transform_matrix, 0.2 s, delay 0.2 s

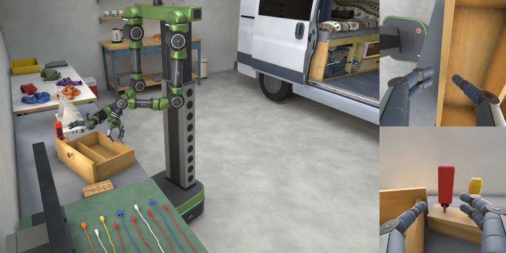R 604 -261 158, 98 -18 -7, -17 -98 9, 64, tips 0 -41 145, 12 40 146, -12 40 146. L 446 15 129, -3 -5 -100, 100 3 -3, 35, tips 0 27 145, 12 -25 147, -12 -26 147. Base. Camera 1326 1597 1045, -63 -64 -43, -71 70 -1
right matrix: 0.087 -0.174 0.981 0.604 0.075 -0.981 -0.180 -0.261 0.993 0.089 -0.073 0.158; gripper: 0.064; thumb: 0.000 -0.041 0.145; index: 0.012 0.040 0.146; middle: -0.012 0.040 0.146
left matrix: -0.036 0.999 -0.031 0.446 0.998 0.035 -0.052 0.015 -0.051 -0.033 -0.998 0.129; gripper: 0.035; thumb: 0.000 0.027 0.145; index: 0.012 -0.025 0.147; middle: -0.012 -0.026 0.147
base: 0.000 0.000 0.000

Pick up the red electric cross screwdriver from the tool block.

right matrix: 0.050 -0.253 0.966 0.625 -0.047 -0.967 -0.251 -0.269 0.998 -0.033 -0.060 0.141
left matrix: -0.036 0.999 -0.031 0.446 0.998 0.035 -0.053 0.015 -0.051 -0.033 -0.998 0.129; gripper: 0.036; index: 0.012 -0.026 0.146
